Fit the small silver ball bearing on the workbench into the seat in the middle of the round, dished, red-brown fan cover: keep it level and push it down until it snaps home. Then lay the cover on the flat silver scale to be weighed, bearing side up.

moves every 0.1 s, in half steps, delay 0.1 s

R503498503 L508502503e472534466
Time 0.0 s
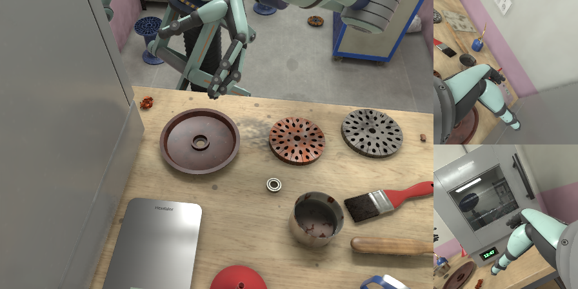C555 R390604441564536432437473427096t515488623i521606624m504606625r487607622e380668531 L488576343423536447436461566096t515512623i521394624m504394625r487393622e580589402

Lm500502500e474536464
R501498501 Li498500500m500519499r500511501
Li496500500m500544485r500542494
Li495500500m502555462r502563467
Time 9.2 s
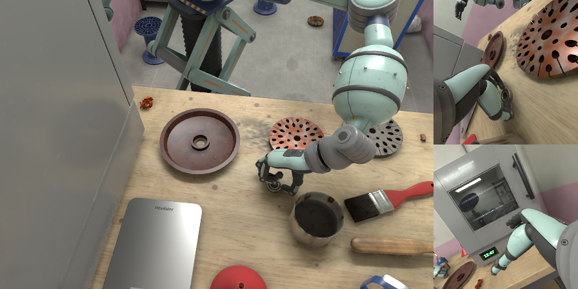C555 R390604441564536432437473427096t515488623i521606624m504606625r487607622e380668531 L530658330478592467583500444017t517476607i517432607m506456570r490460562e582590404

Lm500500497r500500497
Lt502485494m500500497
L501494504m500500497r500499497
L501482504e493522487
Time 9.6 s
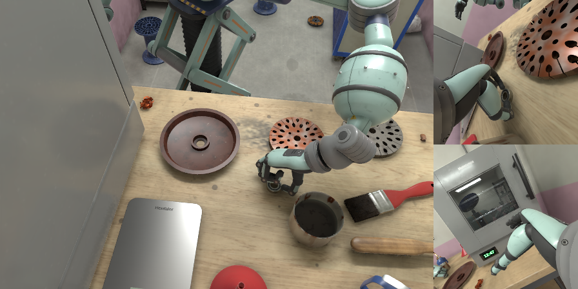C555 R390604441564536432437473427096t515488623i521606624m504606625r487607622e380668531 L530658330478592467583500444017t517476607i517432608m506456566r490460559e582590404

L494466508m500500497r500499498
L483450517
L466448528
L443464545m500499499r500499499
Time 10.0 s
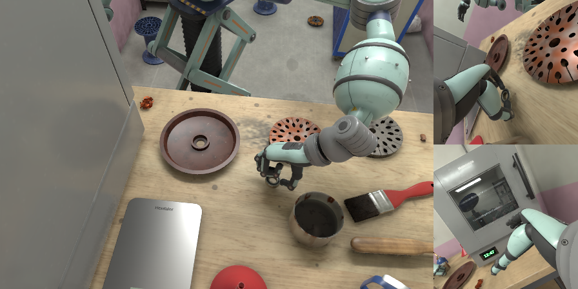C555 R390604441564536432437473427096t515488623i521606624m504606625r487607622e380668531 L527650333478592467583500444017t517476607i517432608m506456563r490459557e584588407

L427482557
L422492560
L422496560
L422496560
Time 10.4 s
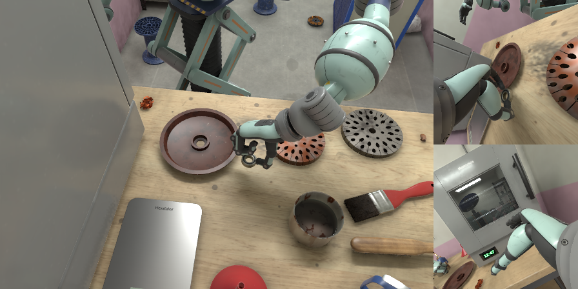C555 R390604441564536432437473427096t515488623i521606624m504606625r487607622e380668531 L511647344478592467583500444017t517476607i517432608m506455563r490458556e586585410

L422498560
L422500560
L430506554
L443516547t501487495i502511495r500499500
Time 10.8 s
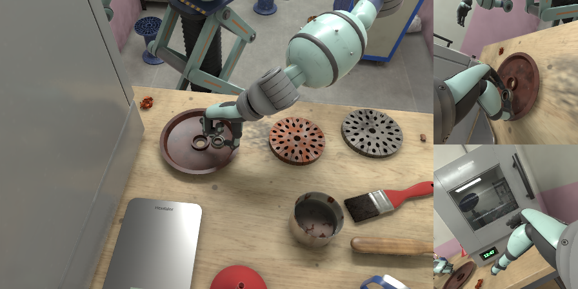C555 R390604441564536432437473427096t515488623i521606624m504606625r487607622e380668531 L493647357478592468583500444004t518467604i519441604m506455563r490458556e584585407

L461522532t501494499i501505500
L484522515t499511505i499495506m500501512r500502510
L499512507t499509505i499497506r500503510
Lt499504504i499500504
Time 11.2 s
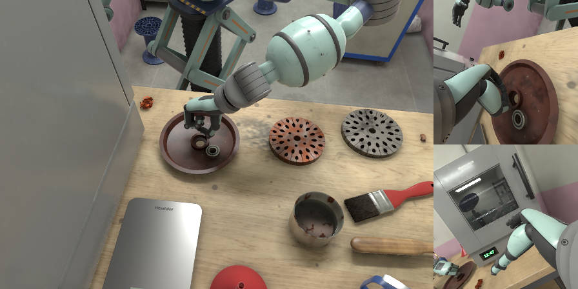C555 R390604441564536432437473427096t515488623i521606624m504606625r487607622e380668531 L486651362478592468583500444000t518465604i519444606m506457569r490459561e582587405

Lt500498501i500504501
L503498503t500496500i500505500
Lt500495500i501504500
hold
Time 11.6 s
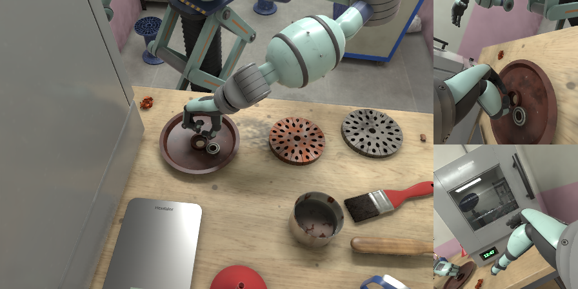C555 R390604441564536432437473427096t515488623i521606624m504606625r487607622e380668531 L486651362478592468583500444000t518465607i519447608m506457574r490460566e582587405

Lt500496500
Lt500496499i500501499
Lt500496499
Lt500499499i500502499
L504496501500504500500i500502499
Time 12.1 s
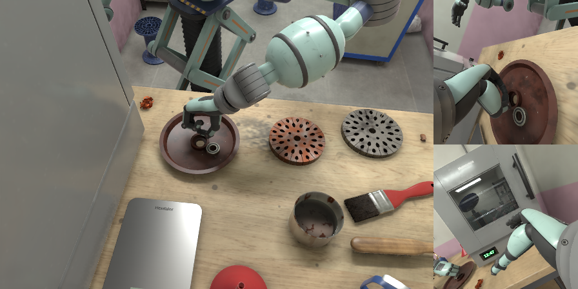C555 R390604441564536432437473427096t515488623i521606624m504606625r487607622e380668531 L486651362478592468583500444000t517460607i519448608m506456574r490460566e582587405

L504488501500512500500t499507501i499493500
L504482501500520500500t499517501i498481500
L506480500500528500500t498520501i497478500
L507480499500534500500i498481499
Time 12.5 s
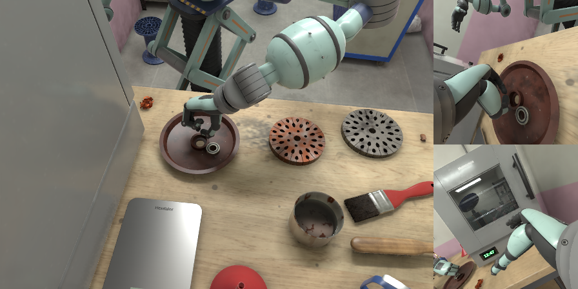C555 R390604441564536432437473427096t515488623i521606624m504606625r487607622e380668531 L486649362475592471576500435010t517471608i518437608m506456574r490460566e581589403

L511482494500534500500t499509500
L513482493500534500500t500504499i499496500
L516486493500534500500
L517490492499534499500
